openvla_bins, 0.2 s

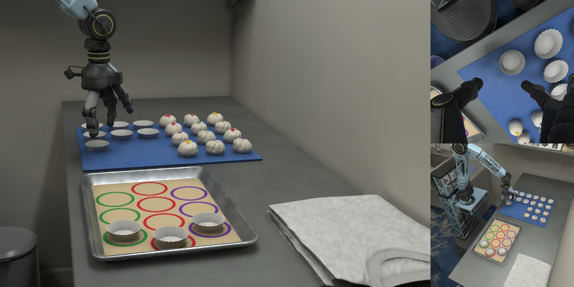R -316 -54 1565, -2 95 32, 26 -31 92, 78, tips 0 -52 176, 30 125 157, 0 50 178, -30 124 157. Base. Camera 523, 3 -95 -30

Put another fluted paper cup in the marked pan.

117 126 145 128 128 128 132 128 128 128 128 128 128 128 128 128 128 128 128 128 128 128
